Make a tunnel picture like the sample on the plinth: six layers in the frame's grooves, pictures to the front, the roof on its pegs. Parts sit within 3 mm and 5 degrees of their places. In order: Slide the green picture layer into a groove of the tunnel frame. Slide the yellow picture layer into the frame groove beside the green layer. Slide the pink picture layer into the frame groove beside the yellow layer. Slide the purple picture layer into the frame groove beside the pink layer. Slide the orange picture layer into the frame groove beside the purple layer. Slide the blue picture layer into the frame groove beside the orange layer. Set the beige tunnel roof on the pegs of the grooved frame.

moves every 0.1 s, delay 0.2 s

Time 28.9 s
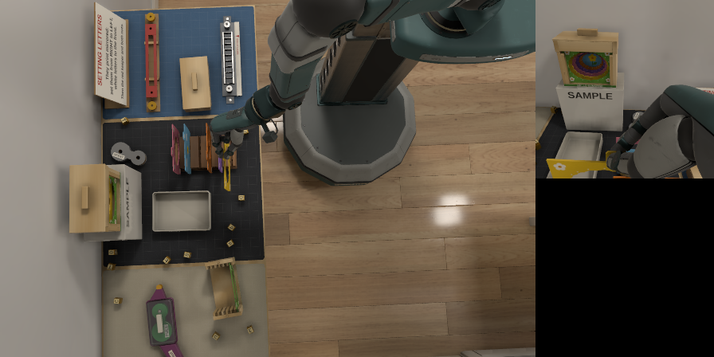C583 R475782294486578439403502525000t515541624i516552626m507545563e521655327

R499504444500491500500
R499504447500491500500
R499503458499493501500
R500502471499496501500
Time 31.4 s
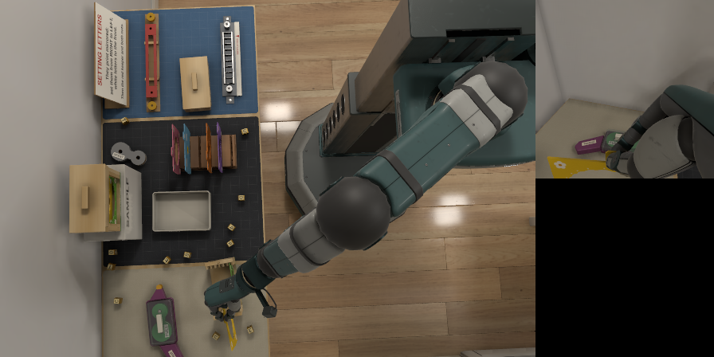C583 R477785203499578437400502504000t515540624i516552626m507545563e529663257

hold
hold
hold
hold
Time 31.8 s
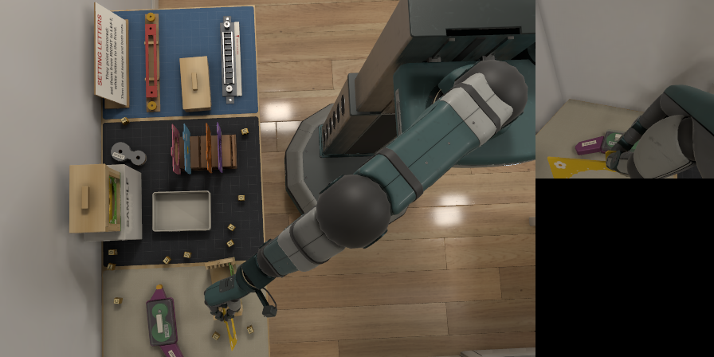C583 R477785204499578437400502504000t515540624i516552626m507545563e529663257

R501500510500501501500
R501501520500502503500
R501501527500502504500
R501502530500503505500
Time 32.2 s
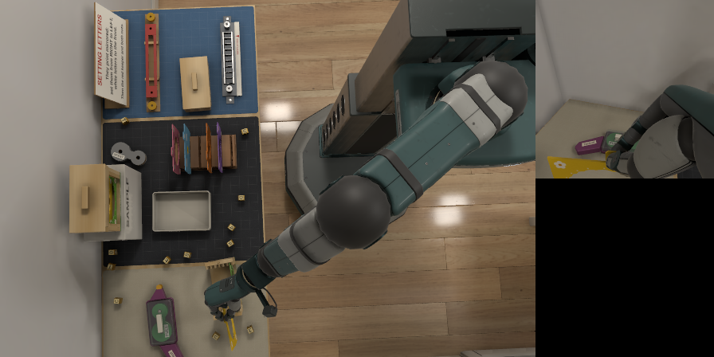C583 R477785205499578437400502504000t515540624i516552626m507545563e529663257

R502506529500503504500
R502512524500503503500
R501516514500502502500
R500517505
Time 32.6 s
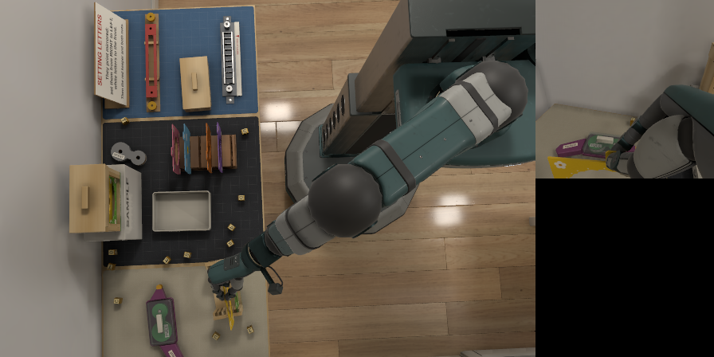C583 R477786217492577437400496508000t516540624i516552626m507545563e526663261

R499512500
hold
hold
hold
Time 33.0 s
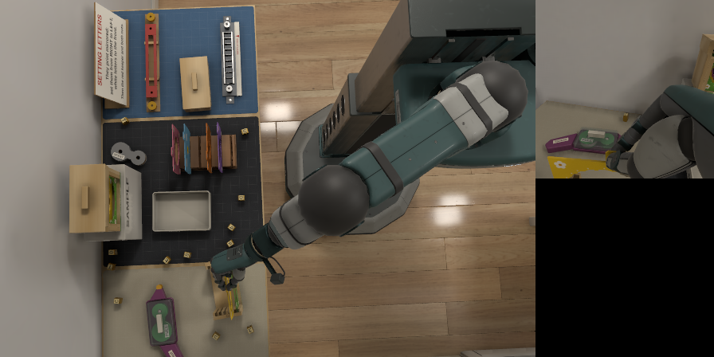C583 R477793220490577437401494509000t516540624i516552626m507545563e523669261

R499502500
R499504499501499500500
R499505499
R500505500
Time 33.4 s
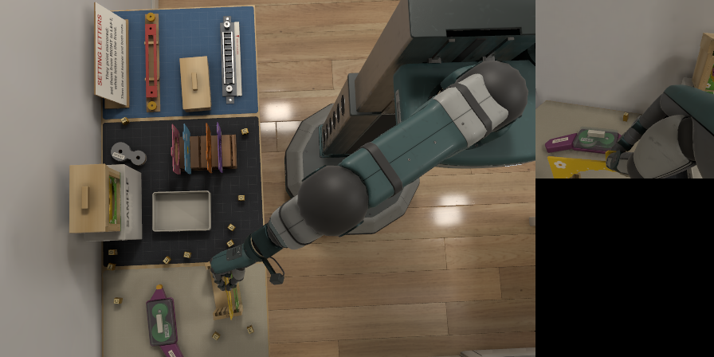C583 R477793220490577437401494509000t516540624i516552626m507545563e523669261

R500505501
R500504500
R500504500
R500504500
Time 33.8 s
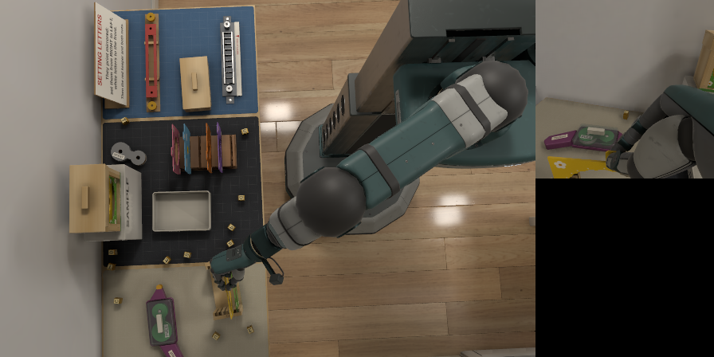C583 R477795220490578438401494508000t516540624i516552626m507545563e523671261

R500503500
hold
hold
hold
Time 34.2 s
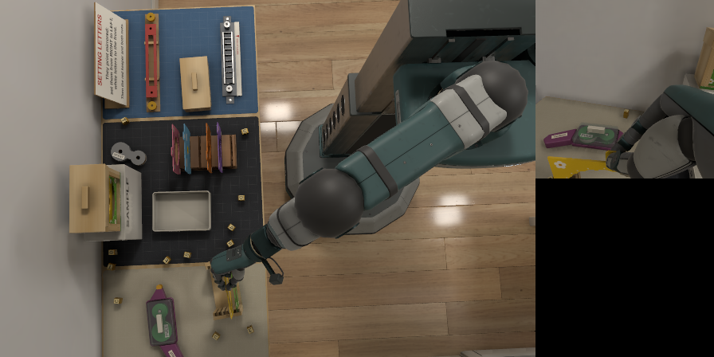C583 R477797220490578438401494508000t516540624i516552626m507545563e523673261

R500506500
R500514500
R500522500
R499527500
R499529501
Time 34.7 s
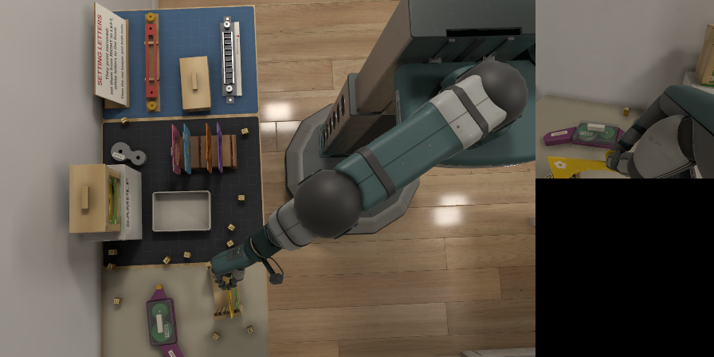C583 R477800220490578438401494508000t516540624i516552626m507545563e522676260

R500528501
R500524501
R500519501
R500512501
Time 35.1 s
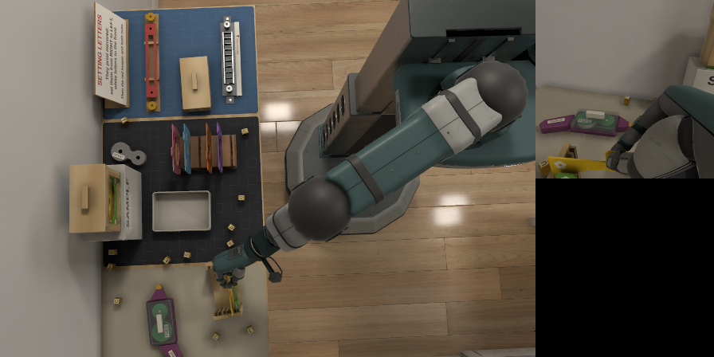C583 R476811220490578438401494508000t516540624i516552626m507545563e521687259

R500506500
R500503500500500500500
hold
hold
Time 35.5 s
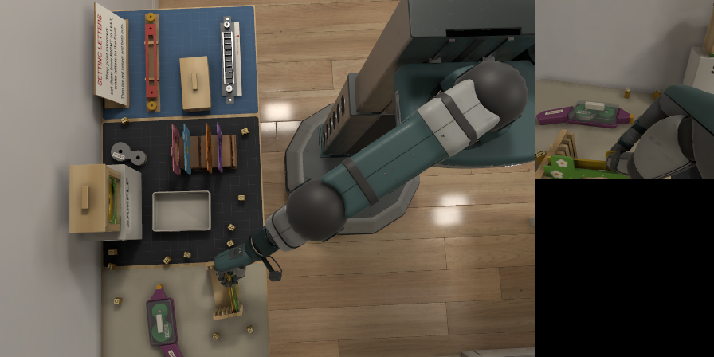C583 R477817220490578438401494508000t516540624i516552626m507545563e520693259

hold
R500499500t500506498i501493497
R500497500t499500500i500499500
R500491500t500498500i500502500
R499485501t500496500i499504500
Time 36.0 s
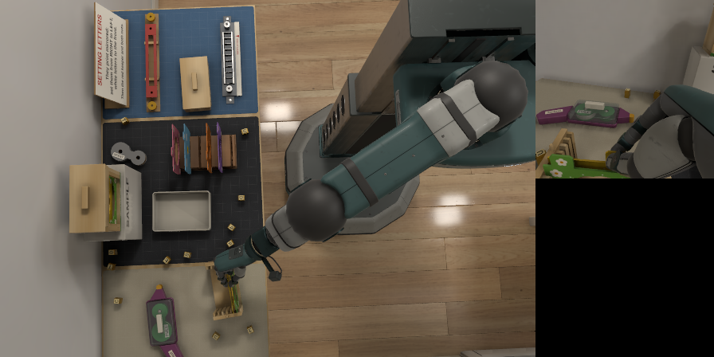C583 R476817220490578438401494508000t515540624i516552626m507545563e520693259

R494479504500502499500t500492500i498512500m500499503
R486476509500503499500t500492500i498515500m500499507
R473484518500506498500t500496500i499508499m500498507
R461495526500509497500i500501499m500497505
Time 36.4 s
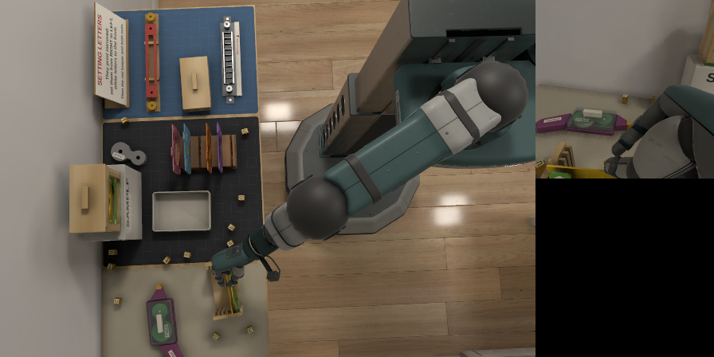C583 R475810221489578438401494510003t515534624i516558627m507544564e520687260

R454501530500510496500t500501500m499500505
R453502531500510496500t500501500i500498500
R455502530500509497500
R457502529500509497500m500501502
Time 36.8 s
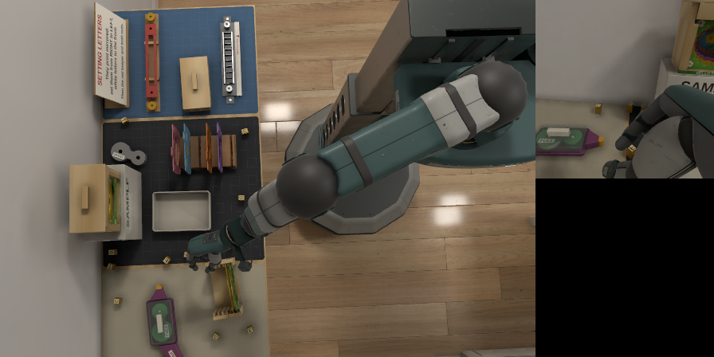C583 R458808231485578440403499523006t515531624i515563626m506542572e516684268

R466502524500507498500
R476501518501504499500
R488500510501502500500
R496499504500501500500
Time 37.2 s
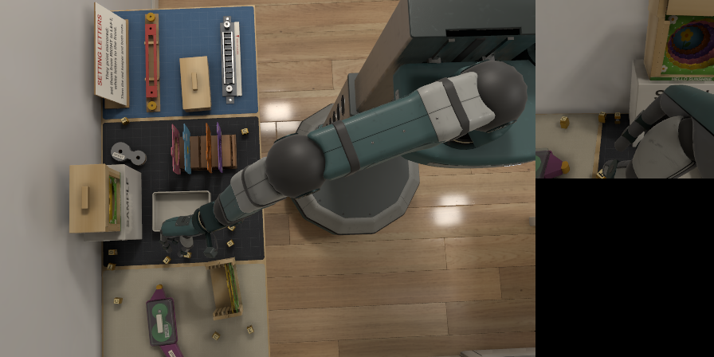C583 R442809241482579441406503533006t515532624i515562626m506544574e512687276

R500500502
R500500501
hold
hold
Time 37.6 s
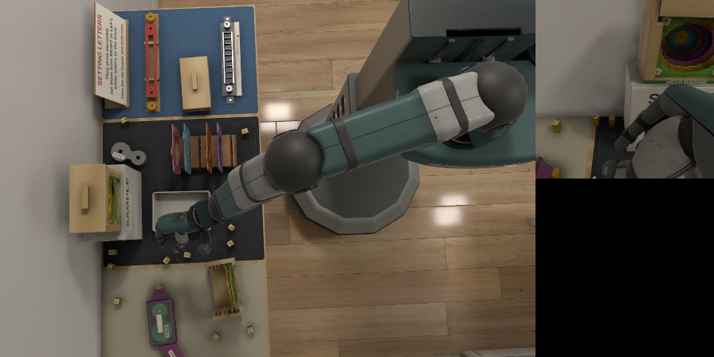C583 R440809243481579442406503534006t515532624i515562626m506544574e511688278

B497500500
B488500500
B475500500
B462500500
B451500500
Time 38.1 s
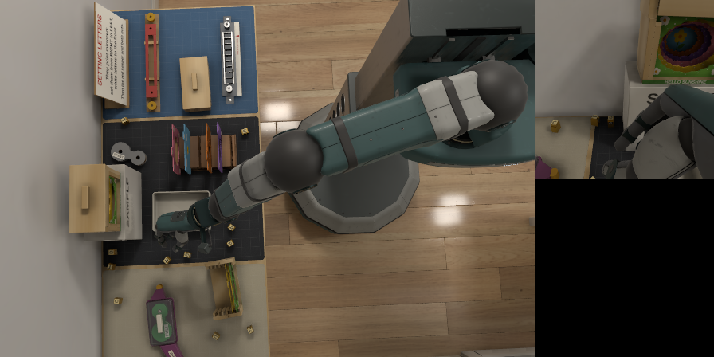C583 R440809244481579442406502534006t515532624i515562626m506544574e511688280

B443500500
B437500500
B435500500
B436500500
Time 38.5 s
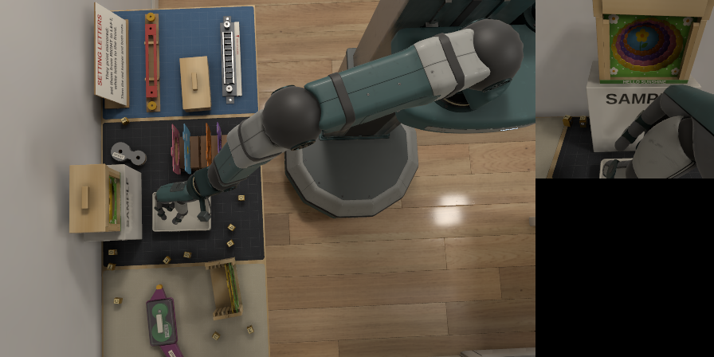C583 R440809264481579442406502534006t515532624i515562626m506544574e511688299

B440500500
B446500500
B455500500
B467500500
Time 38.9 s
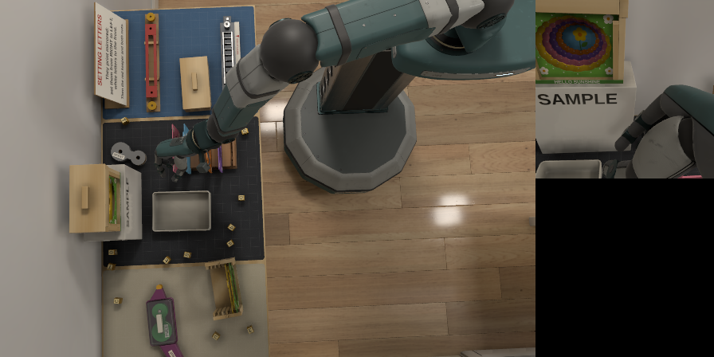C583 R439809291481579442406503534006t515532624i515562626m506544574e510688325

B480500500
hold
hold
hold
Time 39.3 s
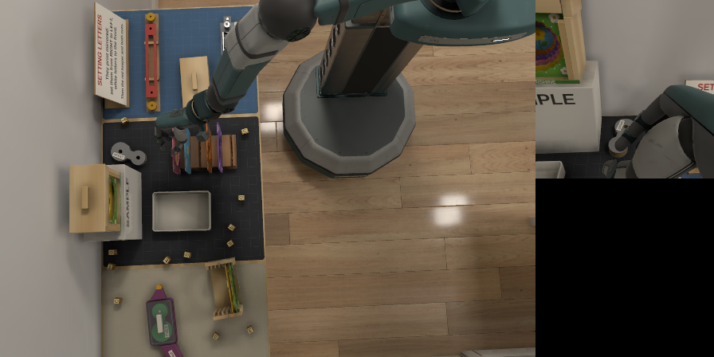C583 R438809306481579442406503534006t515532624i515562626m506544574e509688340

hold
hold
R501509499t500504500i501494500
R501519498
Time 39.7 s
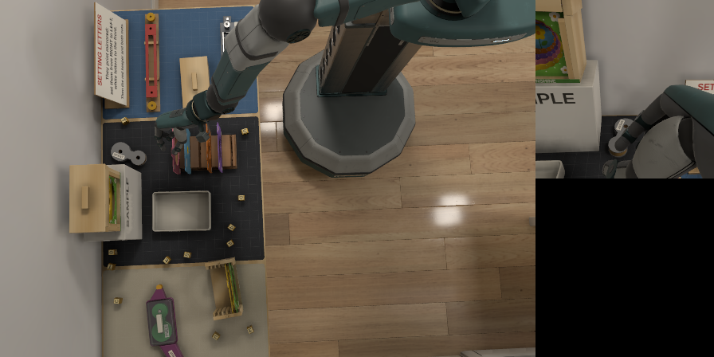C583 R438809305481579442406502534006t515532624i515562626m506544574e509688340

R501522498t500504500i501493500
R500519500t500504500i501493499
R500511501t500504500
Rt500504500
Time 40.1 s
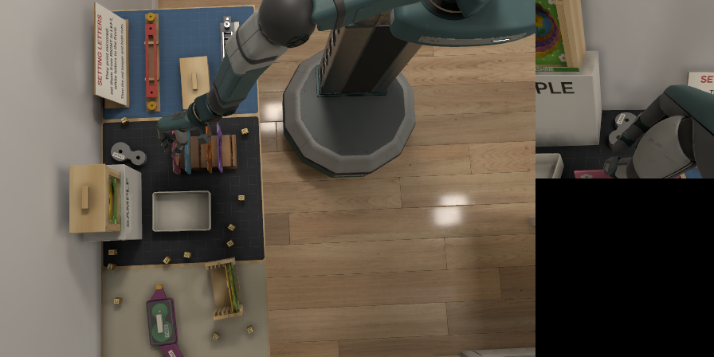C583 R438815305481579442406503534000t515535624i516556626m506544574e509694340

Rt500501499
R501501500t501506498i501493498m500500498
Rt501510496i502488496m500500497
R500500500t501512496i502488495m500500497
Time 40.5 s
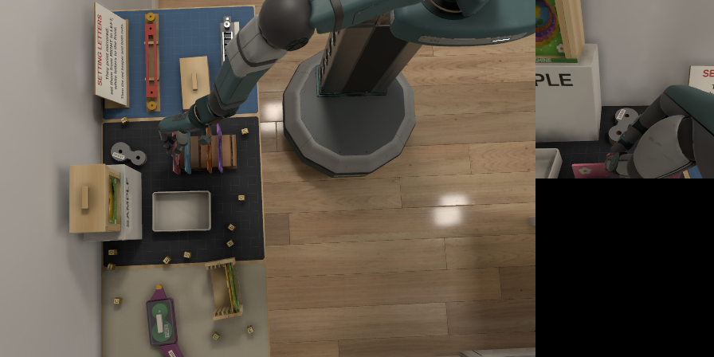C583 R438818305481579442406503534000t515538624i517552625m506544574e509696340

Rt501513496i502488495m500500497
R500498500m500500497
R500490500m500500497
R500479500t502512496m500500497
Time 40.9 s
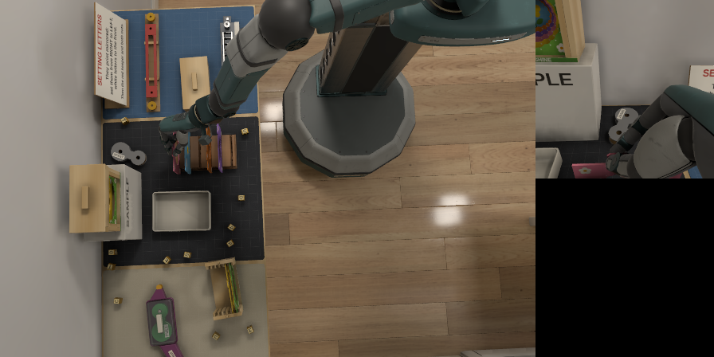C583 R438818305481579442406503534000t515539624i517551625m506544570e509697340

R500465500
R500455500m500500497
R500449500
R502448498500500500500m500500497
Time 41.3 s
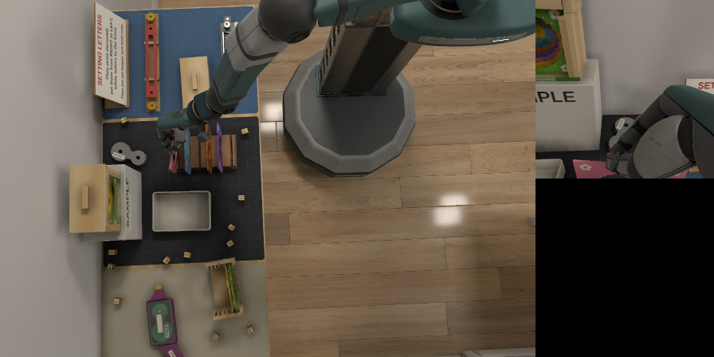C583 R438807305481579442406502534000t515539624i517551625m506544567e509688340

R508451492500498500500
R516459485500496500500
R528476474500494501500m500501498
R537493466500491501500
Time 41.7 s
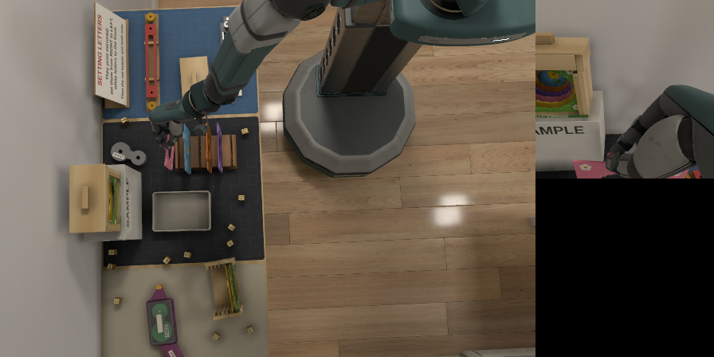C583 R440786304481579442406502533000t515539624i517551625m506544564e513669341

R541503461501490501500
R542505460500490500500
R542505461500490500500
R540505464500490501500
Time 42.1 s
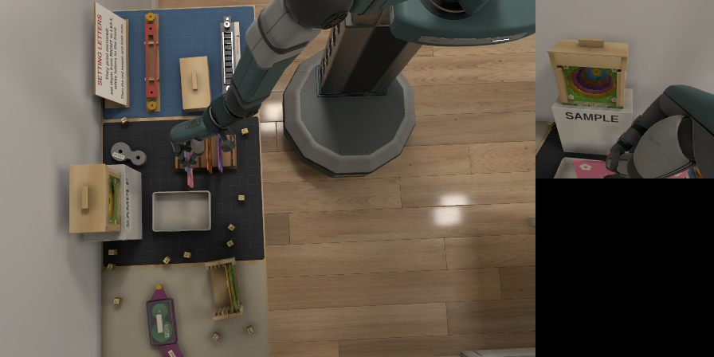C583 R456783290488579440402501521000t515539624i517551625m506545562e519661334

R532504471500492501500
R522503480500494500500
R511501489
hold
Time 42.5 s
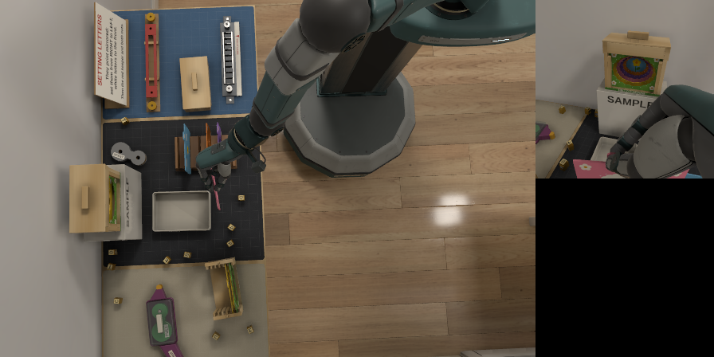C583 R470785277495579439400500508000t515539624i517551625m506545562e524661325

R501500498
hold
hold
hold
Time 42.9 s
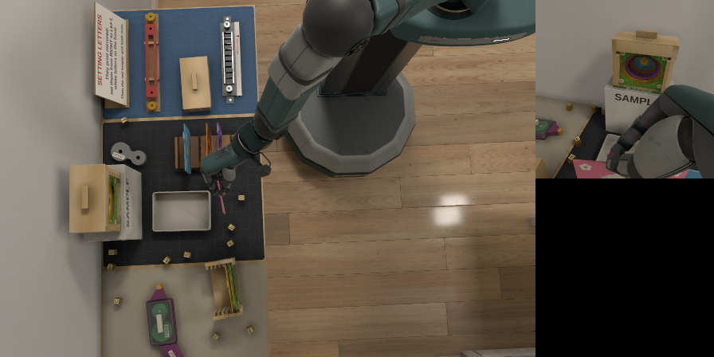C583 R472785275496579439400500507000t515539624i517551625m506545562e525661324

B503500500
B512500500
B524500500
B537500500
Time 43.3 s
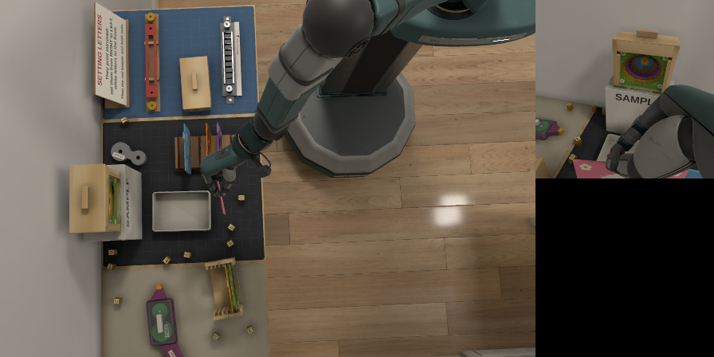C583 R472785275496579439400500507000t515539624i517551625m506545562e525662323

B548500500
B556500500
B562500500
B566500499
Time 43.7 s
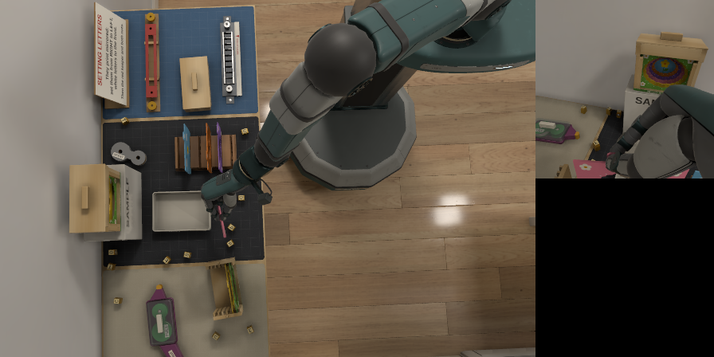C583 R473785258496579439400500507000t515539624i517551625m506545562e525662309

B567500499
B564500499
B559500500
B552500500
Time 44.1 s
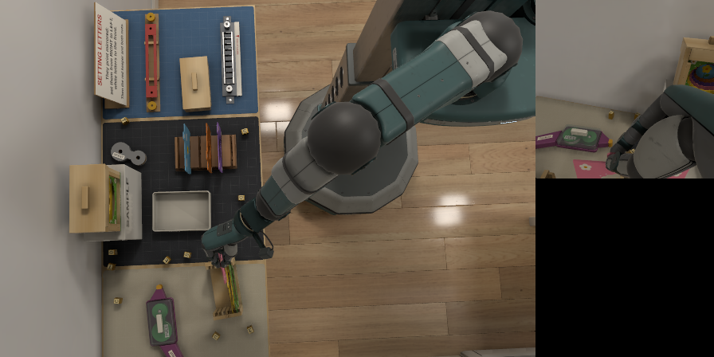C583 R474785230496579439400500507000t515539624i517551625m506545562e526662282

B542500500
B531500500
B518500500
hold
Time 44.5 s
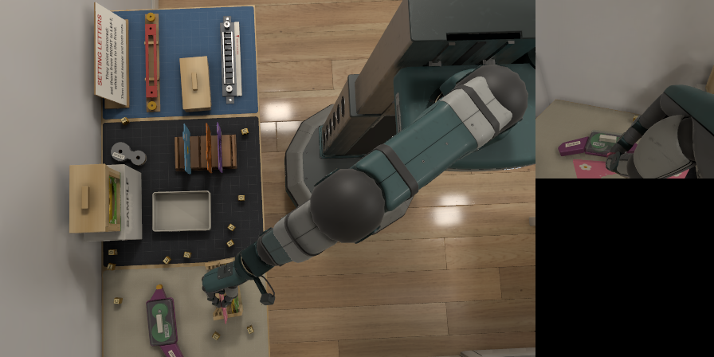C583 R475786210496579439400500507000t515539624i517551625m506545562e527662260

Rt503512496i502489496
R500499502
hold
hold
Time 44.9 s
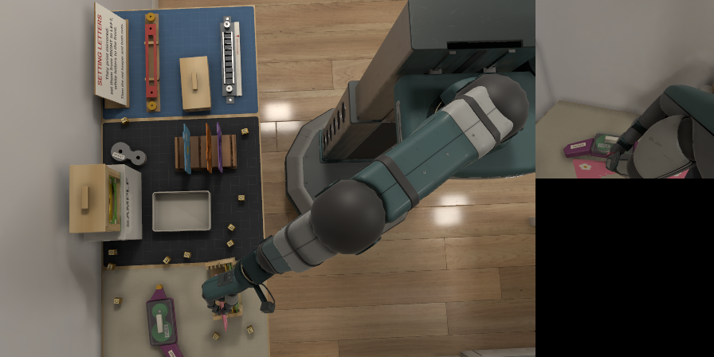C583 R475785208496579439400500507000t516539624i518551625m506545562e527662255

R499502505501501498500
R498504511501503496500
R498509511501503496500
R499515508501502497500
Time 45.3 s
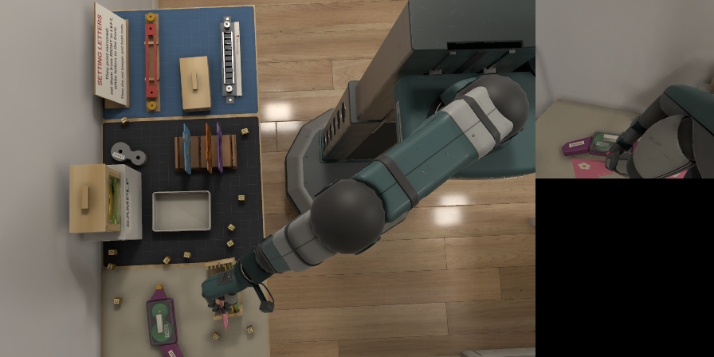C583 R474786209497580440400502508000t516539624i518551625m506545562e527661256

R499517505501501498500
R500516503
R500510501
hold
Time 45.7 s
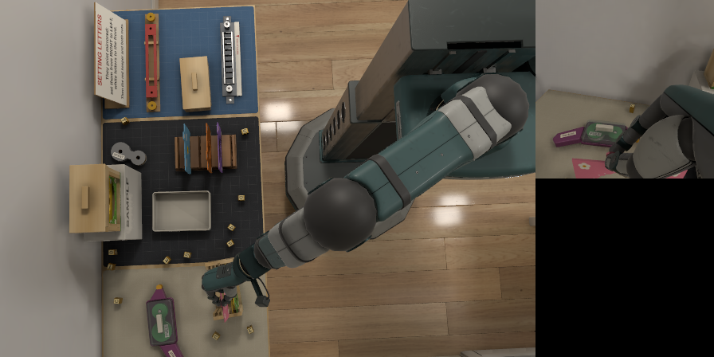C583 R474792212498581441401506511000t516539624i518551625m506545562e525665256

hold
hold
R499501501
R498503502501500500500
R498504502
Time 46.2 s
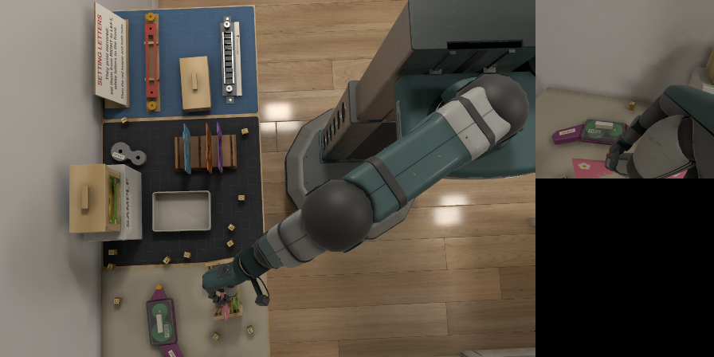C583 R474794212498581441401506511000t516539624i518551625m506545562e524667256

R499504501
R500505500
R500505500
R500504500
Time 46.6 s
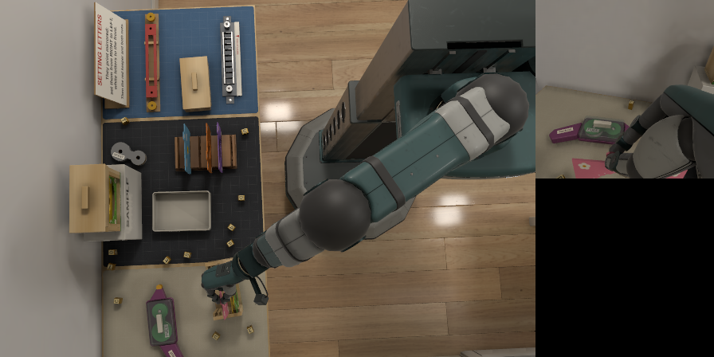C583 R473795212498581441401506511000t516539624i518551625m506545562e524668256

R500504500
hold
hold
hold
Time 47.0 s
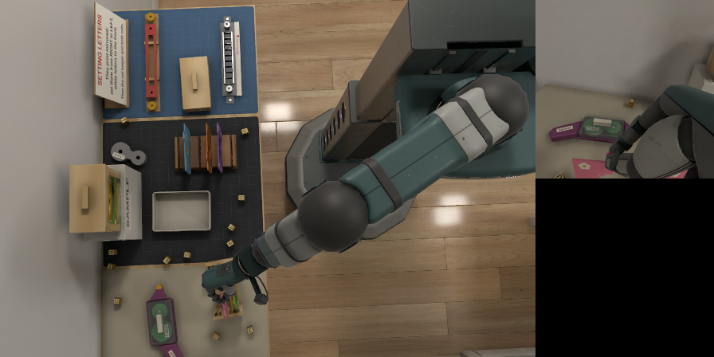C583 R473797212498581441401506511000t516539624i518551625m506545562e523670256

R501507500
R502514500
R503522499
R503527499500500500500
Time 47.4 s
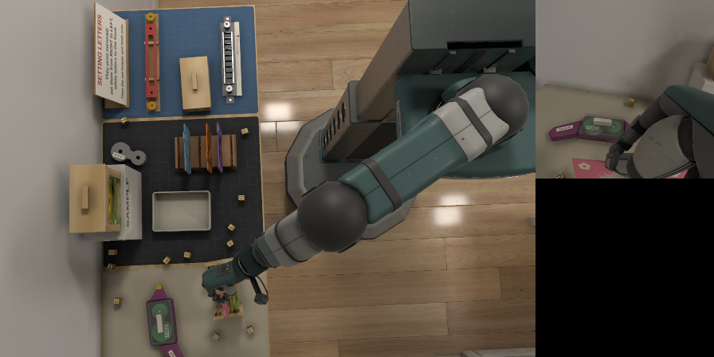C583 R474798212498581441401506511000t516539624i518551625m506545562e523671256

R502529500
R501528500500500500500
R500524500
R500518500
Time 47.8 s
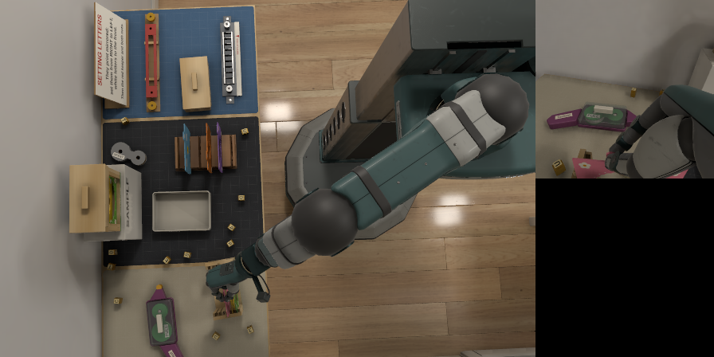C583 R475809212499581441401506511000t516539624i518551625m506545562e521681254

R500511501
R500507501
hold
hold
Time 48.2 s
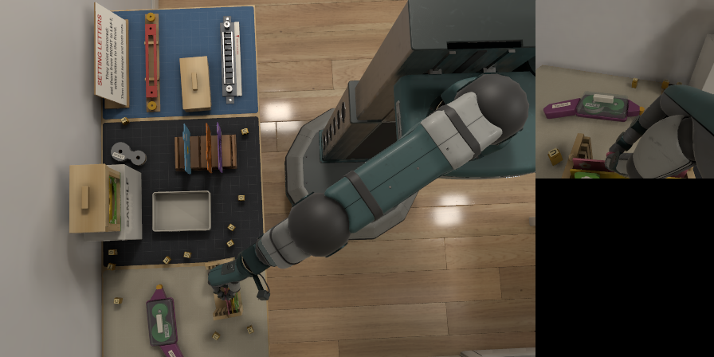C583 R475817212499581441401506510000t516539624i518551625m506545562e521689254

hold
Rt502509497i500491497
R500499500t501503499i500497499
R500493500t500499500i500501500
R500487501t500497500i500503500
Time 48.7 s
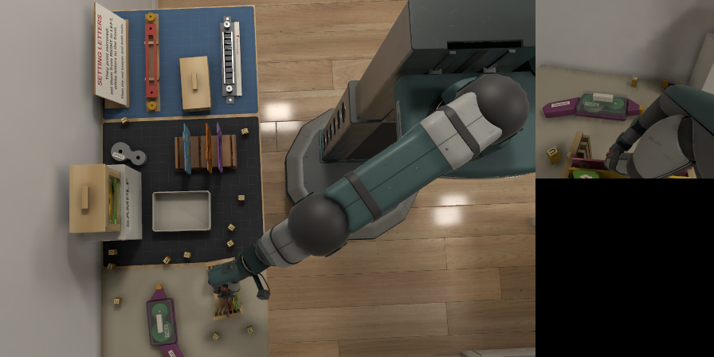C583 R475817212498581441401506511000t517539624i518551626m506545562e521689254

R500479504t500496499i500509501
R500475511500502500500t500494500i498516501m500499505
R498482527499505501500t500494500i498518500m500498507
R496493542499508502500t499498500i498508498m500499509
